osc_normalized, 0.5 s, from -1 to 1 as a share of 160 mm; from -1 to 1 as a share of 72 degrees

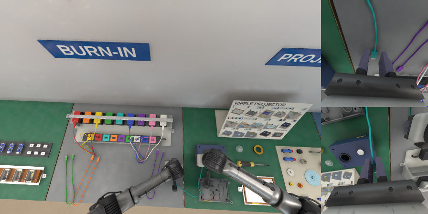R 216 -217 178, 0 1 -100, 5 100 1, 11. L 188 -72 36, 7 -1 -100, 16 99 0, 26. Base. Head 0 69. Camera 216 0 941, 36 0 -93, 0 -100 0

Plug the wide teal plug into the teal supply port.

[0.000, 0.000, 0.000, 0.000, 0.000, 0.000, 0.99, 0.008, 0.000, -0.131, 0.000, 0.004, 0.020, 1.00, 0.000, 0.000, 0.000, 0.000, 0.000]
